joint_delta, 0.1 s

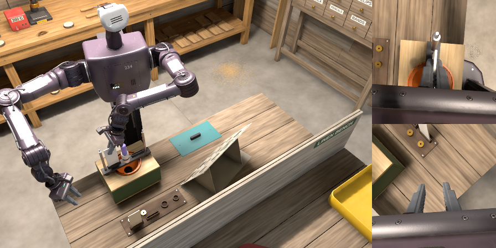R joints 107 63 -120 87 -56 24 -127, 553 -331 1003, 18 38 -91, 90 -43 0, 30. L joints 98 7 -103 111 -53 -8 -64, 347 -150 1006, 9 -41 -91, -97 -23 0, 3. Torso joints 796. Base. Camera 1387 -117 2231, -65 22 -73, 33 94 -1

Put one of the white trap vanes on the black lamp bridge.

R500500500499500501499500 L496499496498504496496497 B500500500
